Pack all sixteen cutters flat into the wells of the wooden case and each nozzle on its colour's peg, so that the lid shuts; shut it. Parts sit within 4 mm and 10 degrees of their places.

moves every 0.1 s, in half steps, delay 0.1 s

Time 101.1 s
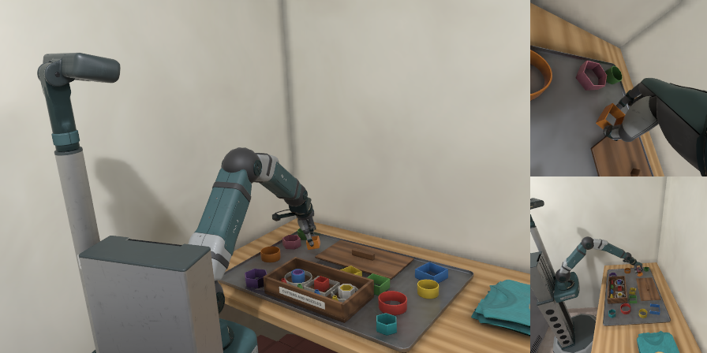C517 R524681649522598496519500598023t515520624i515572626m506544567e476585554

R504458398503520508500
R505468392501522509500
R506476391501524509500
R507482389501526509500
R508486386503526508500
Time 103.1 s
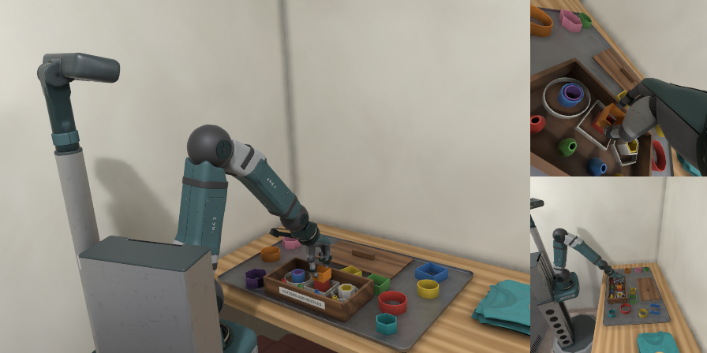C517 R525677584504600497565500576023t515520624i515572626m506544567e463563515

R498526501
R498528501
R500526500
R500520500
R499514498
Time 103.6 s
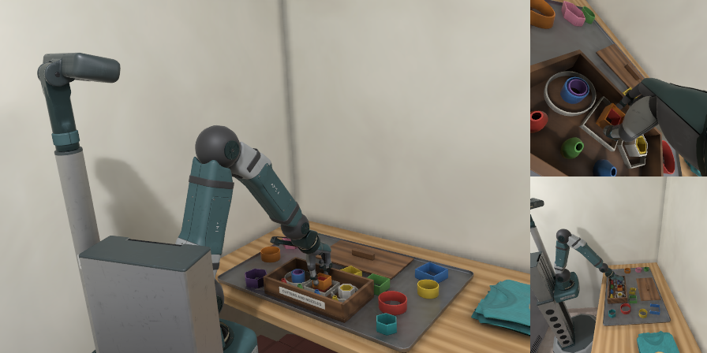C517 R525683584504600497564500576023t515520624i515572626m506544567e467564519

R500508500
R500504500
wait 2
Rt500503499i500496499
R499502498t501500500i500499500
Rt500498500i500502500
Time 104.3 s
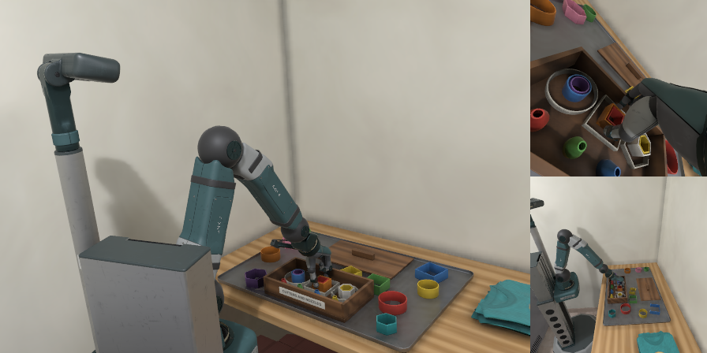C517 R525685584504600497564500577023t515520624i515572626m506544567e468565521

Rt500496500i500504500
Rt500496500i500504500
Ri500504500
Rt500499500m500500503
Rt500501500i500501500m500500505
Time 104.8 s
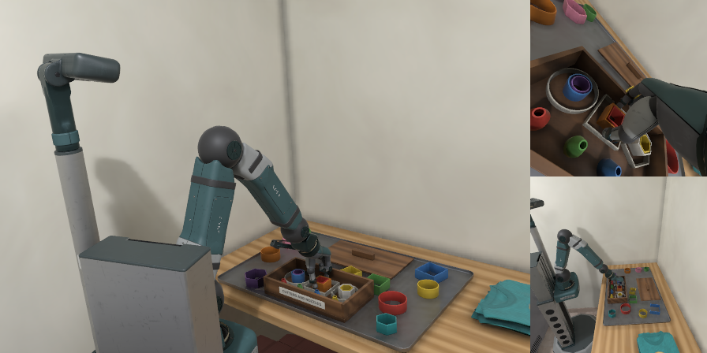C517 R525685584504600497564500577030t515516624i515577626m506544567e468565521

Rm500500506
hold
R500488500
R500466500m500500501
R499450517500496500500
